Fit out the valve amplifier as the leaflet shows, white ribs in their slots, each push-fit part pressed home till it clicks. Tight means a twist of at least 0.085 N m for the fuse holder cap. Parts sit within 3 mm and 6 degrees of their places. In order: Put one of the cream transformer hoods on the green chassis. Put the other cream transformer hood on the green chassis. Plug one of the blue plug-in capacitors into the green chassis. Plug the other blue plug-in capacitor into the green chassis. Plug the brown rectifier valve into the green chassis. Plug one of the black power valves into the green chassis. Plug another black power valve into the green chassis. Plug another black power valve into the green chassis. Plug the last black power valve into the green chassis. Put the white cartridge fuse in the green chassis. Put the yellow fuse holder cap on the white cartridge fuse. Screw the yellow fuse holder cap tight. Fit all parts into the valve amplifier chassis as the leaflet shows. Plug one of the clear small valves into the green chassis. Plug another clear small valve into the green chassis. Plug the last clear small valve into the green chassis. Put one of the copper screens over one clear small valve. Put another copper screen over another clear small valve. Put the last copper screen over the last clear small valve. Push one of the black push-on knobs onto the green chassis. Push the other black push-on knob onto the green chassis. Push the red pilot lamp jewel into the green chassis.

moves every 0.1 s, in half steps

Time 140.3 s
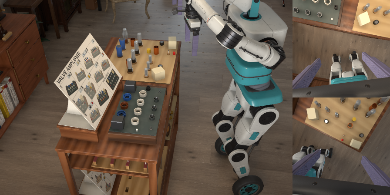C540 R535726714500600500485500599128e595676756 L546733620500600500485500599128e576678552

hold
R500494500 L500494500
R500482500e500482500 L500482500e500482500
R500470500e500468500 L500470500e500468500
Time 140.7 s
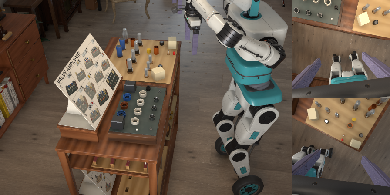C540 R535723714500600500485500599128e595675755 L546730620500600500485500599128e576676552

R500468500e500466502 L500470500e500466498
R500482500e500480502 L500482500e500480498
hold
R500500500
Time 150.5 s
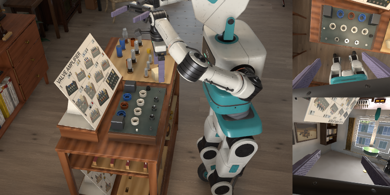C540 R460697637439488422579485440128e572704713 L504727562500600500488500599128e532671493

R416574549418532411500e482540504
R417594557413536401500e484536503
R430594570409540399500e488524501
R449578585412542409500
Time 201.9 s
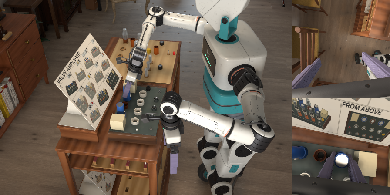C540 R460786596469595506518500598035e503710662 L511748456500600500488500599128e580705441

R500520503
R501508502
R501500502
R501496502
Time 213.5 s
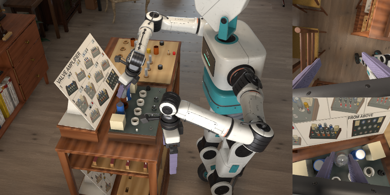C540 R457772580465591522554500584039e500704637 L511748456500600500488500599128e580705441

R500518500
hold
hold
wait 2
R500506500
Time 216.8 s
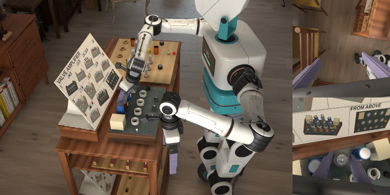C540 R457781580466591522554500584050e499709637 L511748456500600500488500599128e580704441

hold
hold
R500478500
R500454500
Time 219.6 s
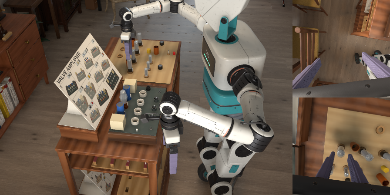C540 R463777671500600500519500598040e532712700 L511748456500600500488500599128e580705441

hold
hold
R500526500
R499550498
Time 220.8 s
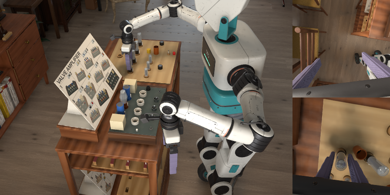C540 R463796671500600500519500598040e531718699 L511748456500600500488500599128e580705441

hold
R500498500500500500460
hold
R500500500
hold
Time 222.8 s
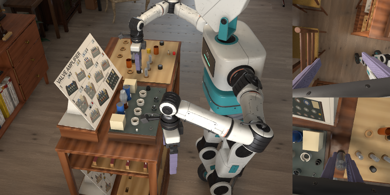C540 R478774637500600501519499598027e526709695 L511748456500600500488500599128e580705441

R538492400
R531492398
R527492396
R519492394e449484431
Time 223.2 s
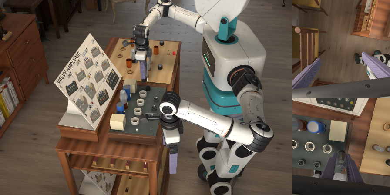C540 R486772612500600501519499598027e515708683 L511748456500600500488500599128e580705441

R512492394
R503492393
R495492391
R484490394
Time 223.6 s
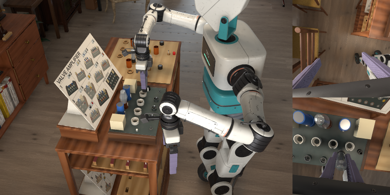C540 R486770589501600501519499598027e504705664 L511748456500600500488500599128e580704441

R477490397e474488403
R470492397
R467492396
R466500399
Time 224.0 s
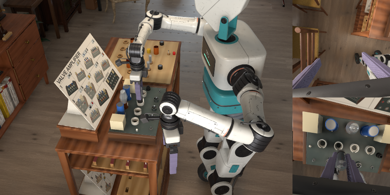C540 R479768566501600501519499598027e500704641 L511748456500600500488500599128e580704441

R465508405
R468520420
R475530440
R486534466
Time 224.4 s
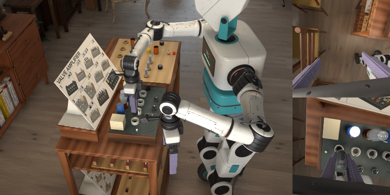C540 R474773550501600501519499598027e501707621 L511748456500600500488500599128e580704441

R492530486
R496516498498500501500
hold
hold
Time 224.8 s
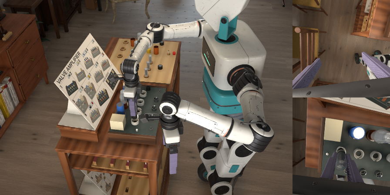C540 R473776550500600500519500598027e501709619 L511748456500600500488500599128e580704441

hold
R498508501e500498500
R498516501
R500520500
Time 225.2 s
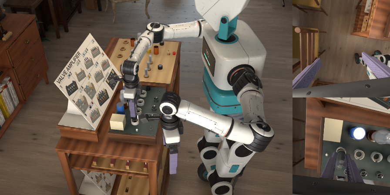C540 R473778550500600500519500598027e501709619 L511748456500600500488500599128e580704441

R500522500
R500522500
R500520500
R498520501
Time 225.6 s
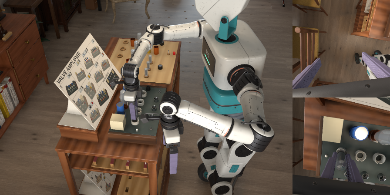C540 R473782550500600500519500598027e501712619 L511748456500600500488500599128e580704441

R498524501
R498528501
R498530501
R498524501
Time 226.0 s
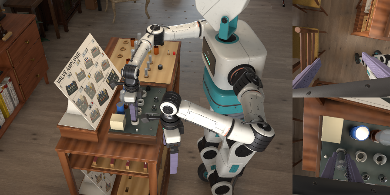C540 R473783550500600500519500598027e501713619 L511748457500600500488500599128e580704441

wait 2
R498516501
R498506501
R498500501
R498496501
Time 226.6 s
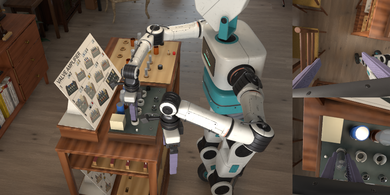C540 R473783550500600500519500598027e501713619 L511748456500600500488500599128e580704441

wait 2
R498498501500500500511
hold
R498500501
hold
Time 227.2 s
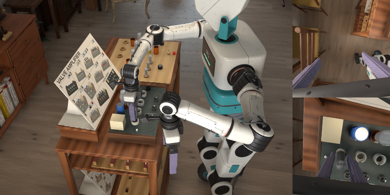C540 R473783550500600500519500598038e501713619 L511748456500600500488500599128e580704441

hold
hold
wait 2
R500480500
R500456500e503468500
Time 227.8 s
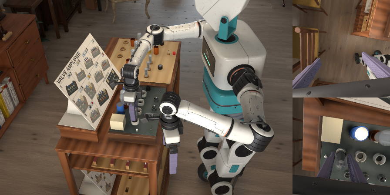C540 R473782550500600500519500598038e501712619 L511748456500600500488500599128e580704441

R500428500e504456499
R501412502
R501402512
R498404526500498500500
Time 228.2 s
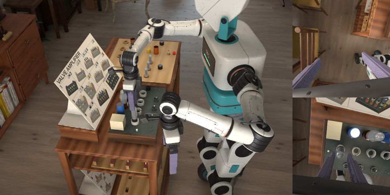C540 R473764551500600500519500598038e502702620 L511748456500600500488500599128e580705441

R497422548500496500500
R497444573500492500500e497468566
R495468591502490499500
R495490601502490499500
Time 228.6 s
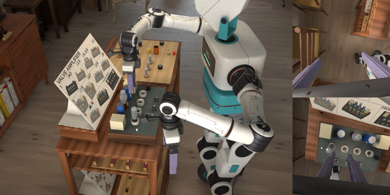C540 R472750565499600500513500599038e501696633 L511748456500600500488500599128e580705441

R497508604502490499500
R496518606500490500503
R494520604500490500500e514512593
R494520604502490499500e521512590
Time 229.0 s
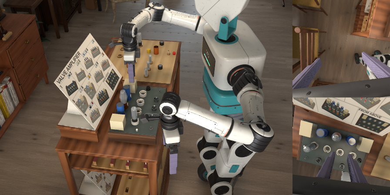C540 R471753588499600499506501600038e503699655 L511748456500600500488500599128e580705441

R497520604502488499500e525516585
R497522604502488499500e529518580
R496522603502490499500e535516578
R494522604502490499500
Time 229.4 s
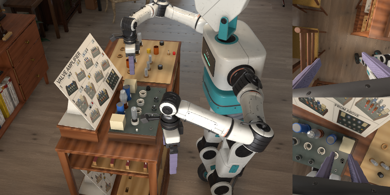C540 R471758610499600500497500600041e510702674 L511748456500600500488500599128e580705441

R494520604502488499500
R496520606502488499500
R497520604500488500500
R496522603500490500500
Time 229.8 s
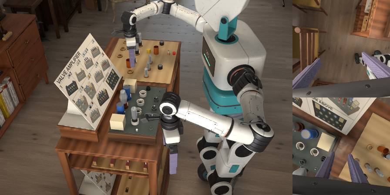C540 R470762633500600499488501599041e520707689 L511748456500600500488500599128e580705441

R496520603502490499500
R494520604502488499500e547510543
R494520604501488502500e546506538
R494520604501490502500e543510533
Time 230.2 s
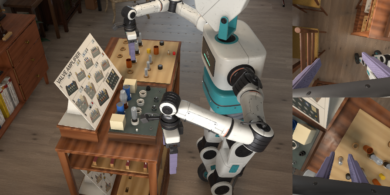C540 R469767656500600499480501598041e530710698 L511748456500600500488500599128e580704441

R494520604502490499500e538510527
R496522603502490499500e536510524
R496522603501490502500e534506520
R497520600501490502500e526506516
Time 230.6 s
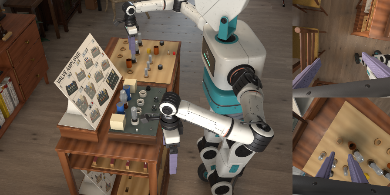C540 R468772679500600499472501596041e538712704 L511748456500600500488500599128e580704441

R495516587501490502500
R496518571502492499500
R497518548
R498518526
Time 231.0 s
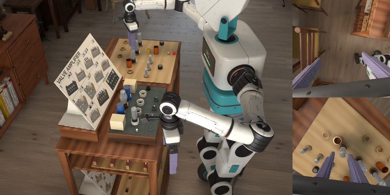C540 R467776694501600499467501594041e541713705 L511748456500600500488500599128e580705441

R500510510501500502500
R500502503
hold
hold
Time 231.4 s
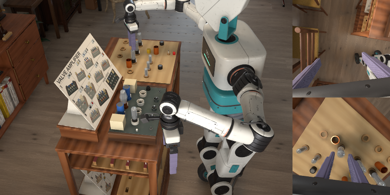C540 R467777696500600500467500594041e541714706 L511748456500600500488500599128e580704441

R500500500
R500504500
R500526500
R499548498
R499556498
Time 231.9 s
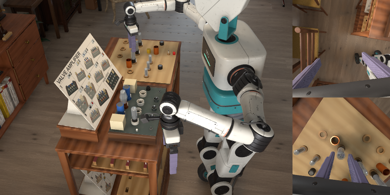C540 R467782695500600500467500594041e541715706 L511748456500600500488500599128e580705441

R499552498
R500546500
R500540500
R500532500
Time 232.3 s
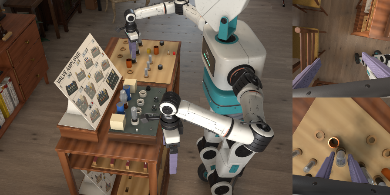C540 R467791695500600500467500594041e541717705 L511748456500600500488500599128e580704441

R500522500
R500512500
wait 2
R500498500500500500460
hold
R500500500
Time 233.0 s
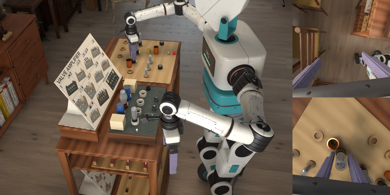C540 R467795695500600500467500594041e541718705 L511748456500600500488500599128e580704441

hold
hold
hold
hold
hold
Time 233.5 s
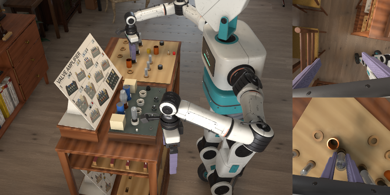C540 R467796695500600500467500594027e541718705 L511748456500600500488500599128e580704441

R500480500
R500456497
R502432489
R507418478e503476500 Le500500500
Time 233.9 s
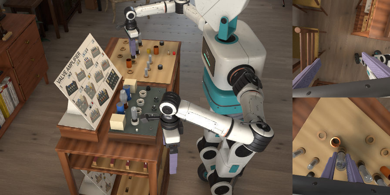C540 R467785694500600500467500594027e541717706 L511748456500600500488500599128e580705441

R511418456
R517428434
R520448417
R524466408
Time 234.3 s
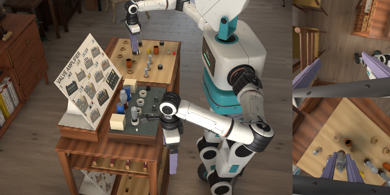C540 R471771679499600500467499594027e541713706 L511748456500600500488500599128e580704441

R526482401
R527490398
R524496398e470488482
R524498398
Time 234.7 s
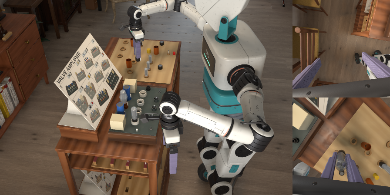C540 R477769657500600501467499594027e536711703 L511748456500600500488500599128e580704441

R521498397
R518498397
R514496395
R512496394
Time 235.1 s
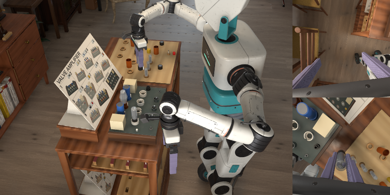C540 R480768634500600501467499594027e526710695 L511748456500600500488500599128e580704441

R508498397e444490444
R506498396e446488440
R501496397e445484428
R497496395
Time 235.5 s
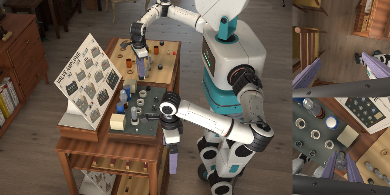C540 R481768612500600501467499594027e513707681 L511748456500600500488500599128e580704441

R493496395
R491498396
R489498398
R487500397
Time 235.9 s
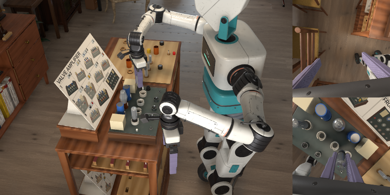C540 R479767589500600501467500594027e504706662 L511748456500600500488500599128e580704441

R488506399e475498405
R489516403e484500414
R491528421e490510429
R493536441e494514446
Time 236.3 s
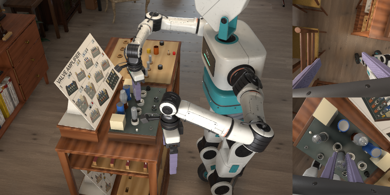C540 R477772570501600501467500594027e499707642 L511748456500600500488500599128e580704441

R494534467
R495526486
R500516497
hold
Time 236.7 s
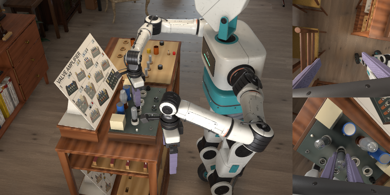C540 R476777567500600500467500594027e499709638 L511748456500600500488500599128e580705441

hold
hold
R498506501
R497514500
R497520500
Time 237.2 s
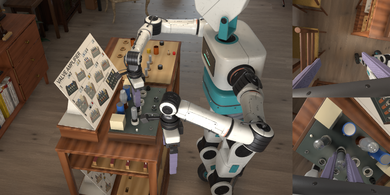C540 R476777567500600500467500594027e499710638 L511748456500600500488500599128e580705441

R500522500
R501522502
R500520500
R500518500
